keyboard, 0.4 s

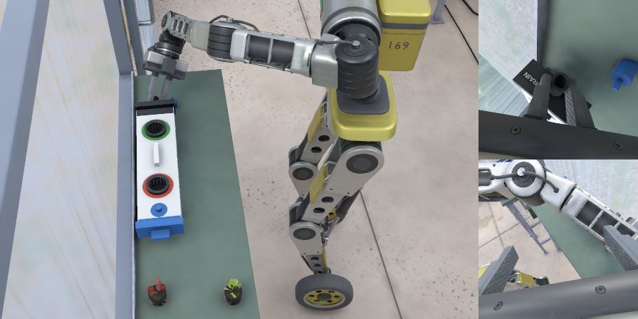R -16 775 1188, -23 48 -84, -96 6 29, 110. L -220 1052 1056, -25 63 -74, 87 48 11, 20. Base. Camera 1971, 0 78 63, 100 0 0

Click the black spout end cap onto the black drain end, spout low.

L> d1 r1 s4 e1 x19
